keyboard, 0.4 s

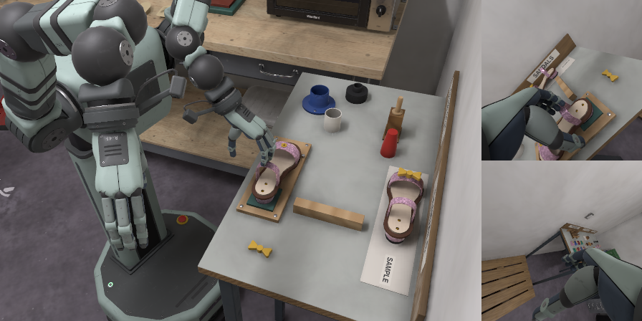R -160 463 378, -1 100 0, 11 0 -99, 81, tips 13 -10 103, 18 89 104, 3 90 105, -11 90 102. L -23 686 697, -5 99 -10, -92 -1 39, 59, tips 13 -3 105, 18 -75 105, 3 -75 105, -10 -76 102. Base. Camera 1721, -4 71 71, 100 6 0

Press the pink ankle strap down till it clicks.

R> a1 L> a1 f14
